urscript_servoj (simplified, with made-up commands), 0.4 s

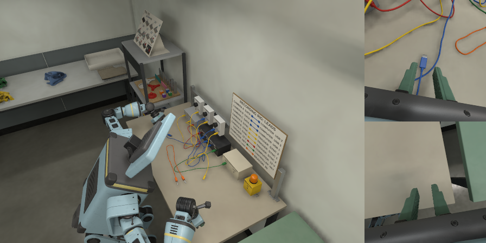R joints 118 77 -61 136 92 -93 44, 417 -308 145, 33 9 -94, 26 -97 0, 25. L joints 121 115 -90 107 124 -64 -60, 364 545 67, 46 -44 -77, -69 -72 0, 31. Torso joints 303. Base. Camera 249 -933 1310, 13 77 -63, 98 -20 -4
right: servoj([2.0669, 1.3369, -1.0694, 2.3751, 1.6101, -1.6171, 0.7711])
right: rq_move(198)
left: servoj([2.1118, 2.0058, -1.5747, 1.8724, 2.1650, -1.1172, -1.0535])
left: rq_move(184)
set_torso([0.303])
set_base([0.000, 0.000, 0.0000])

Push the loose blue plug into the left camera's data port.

right: servoj([2.0665, 1.3354, -1.0700, 2.3740, 1.6090, -1.6175, 0.7713])
left: servoj([2.1025, 1.9834, -1.6070, 1.8684, 2.1621, -1.0792, -1.0616])
set_base([0.000, 0.000, -0.0001])
